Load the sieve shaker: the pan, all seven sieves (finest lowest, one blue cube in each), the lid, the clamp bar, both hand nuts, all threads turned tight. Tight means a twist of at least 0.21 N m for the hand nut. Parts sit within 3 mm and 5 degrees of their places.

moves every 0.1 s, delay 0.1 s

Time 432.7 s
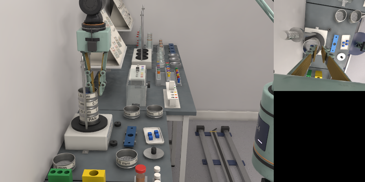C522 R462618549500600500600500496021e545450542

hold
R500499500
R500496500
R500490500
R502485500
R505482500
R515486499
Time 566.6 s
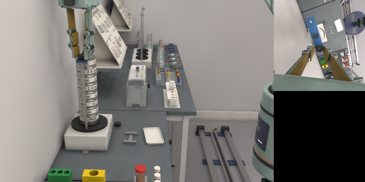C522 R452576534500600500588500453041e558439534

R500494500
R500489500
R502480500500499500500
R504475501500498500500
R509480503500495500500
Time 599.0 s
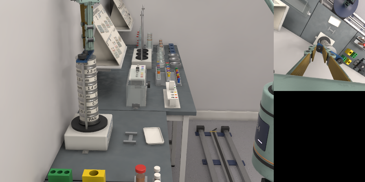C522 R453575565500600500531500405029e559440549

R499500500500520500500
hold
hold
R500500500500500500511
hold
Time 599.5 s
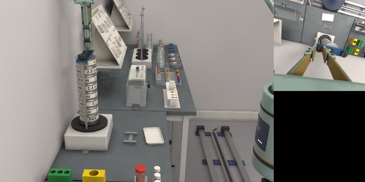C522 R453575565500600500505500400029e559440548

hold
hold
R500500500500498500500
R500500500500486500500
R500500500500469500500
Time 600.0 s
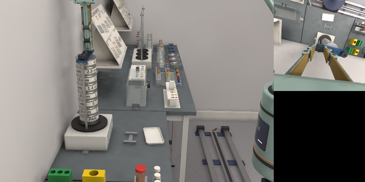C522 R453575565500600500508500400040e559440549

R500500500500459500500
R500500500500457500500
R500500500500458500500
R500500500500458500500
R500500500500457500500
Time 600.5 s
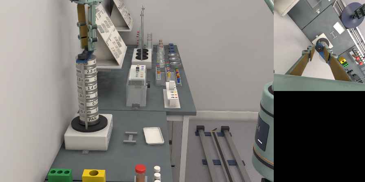C522 R453575565500600500572500431040e558440548

R500500500500457500500
R500500500500457500500
R500500500500457500500
R500500500500457500500
R500500500500457500500
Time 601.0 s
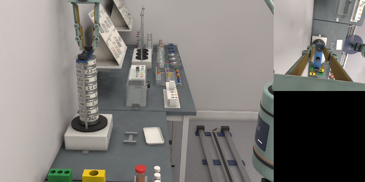C522 R453575565500600500600500503040e559440548

R500500500500458500500
R500500500500458500500
R500500500500457500500
R500500500500457500500
R500500500500457500500
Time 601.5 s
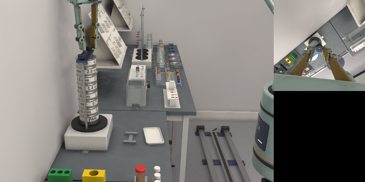C522 R453575565500600500569500572040e559440548

R500500500500457500500
R500500500500458500500
R500500500500458500500
R500500500500457500500
R500500500500457500500
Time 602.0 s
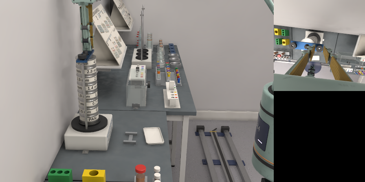C522 R453575565500600500498500600040e559440548

R500500500500457500500
R500500500500458500500
R500500500500457500500
R500500500500457500500
R500500500500457500500
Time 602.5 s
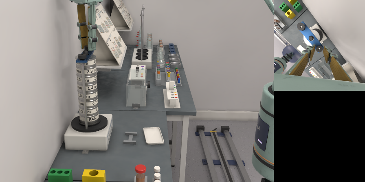C522 R453575565500600500428500570040e558440548

R500500500500458500500
R500500500500458500500
R500500500500457500500
R500500500500457500500
R500500500500458500500
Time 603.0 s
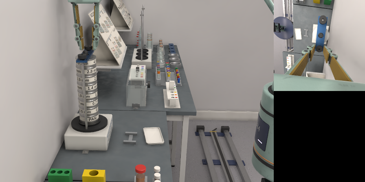C522 R453575565500600500400500499040e558440548

R500500500500457500500
R500500500500457500500
R500500500500457500500
R500500500500458500500
R500500500500458500500
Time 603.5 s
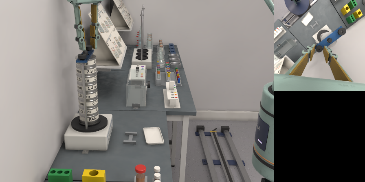C522 R453575565500600500430500429040e558440548

R500500500500464500500
R500500500500480500500
hold
hold
R500500500500500500481
hold
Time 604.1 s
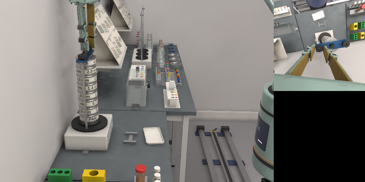C522 R453575565500600500464500407040e558440548

hold
hold
hold
hold
R500500500500501500500
R500500500500514500500
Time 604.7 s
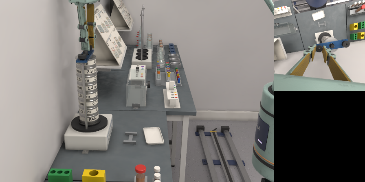C522 R453575565500600500464500407030e558440548

R500500500500531500500
R500500500500541500500
R500500500500543500500
R500500500500543500500
R500500500500542500500
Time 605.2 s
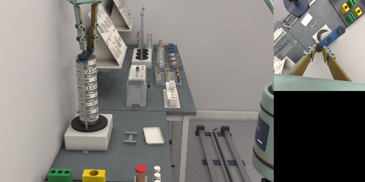C522 R453575565500600500417500443030e558440548

R500500500500542500500
R500500500500543500500
R500500500500543500500
R500500500500543500500
R500500500500543500500
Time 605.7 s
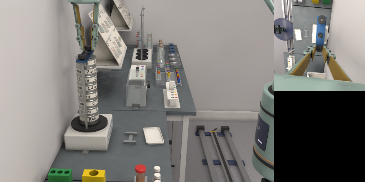C522 R453575565500600500402500518030e558440549

R500500500500543500500
R500500500500542500500
R500500500500542500500
R500500500501543500500
R500500500501543500500
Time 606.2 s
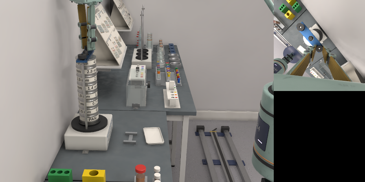C522 R453575565500600500442501582030e558440549

R500500500500543500500
R500500500500543501500
R500500500500543501500
R500500500500543500500
R500500500500542499500
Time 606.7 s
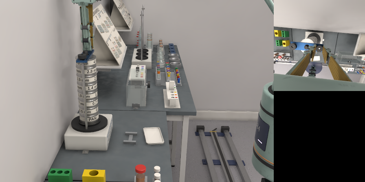C522 R453575565499600500517500599030e559439548

R500500500500543500500
R500500500500543500500
R500500500500543500500
R500500500500542500500
R500500500500543500500
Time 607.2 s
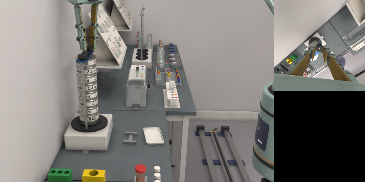C522 R453575565500600500581500558030e559440548

R500500500500543500500
R500500500500543500500
R500500500500543500500
R500500500500543500500
R500500500500543500500
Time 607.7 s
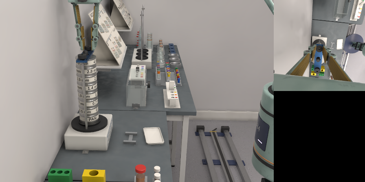C522 R453576565500600500599500483030e559440548

R500500500500542500500
R500500500500542500500
R500500500500543500500
R500500500500543500500
R500500500499543500500
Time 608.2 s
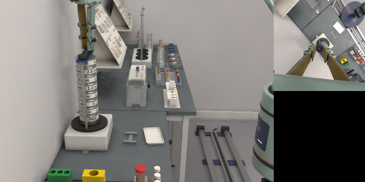C522 R453576565500600500558500419030e558440548

R500500500499543500500
R500500500500536500500
R500500500500520500500
hold
hold
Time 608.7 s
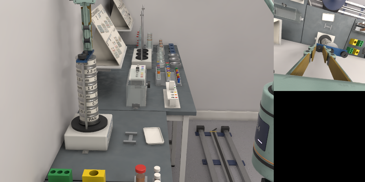C522 R453576565500600500505500400030e558440548

R500500500500500500510
R500500500500500500509
hold
hold
R500500500500499500500
R500500500500486500500
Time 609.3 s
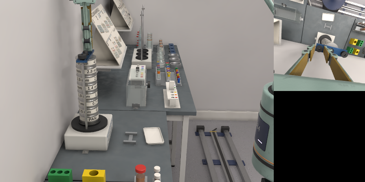C522 R453576565500600500505500400041e558440548

R500500500500470500500
R500500500500461500500
R500500500500459500500
R500500500500458500500
R500500500500458500500
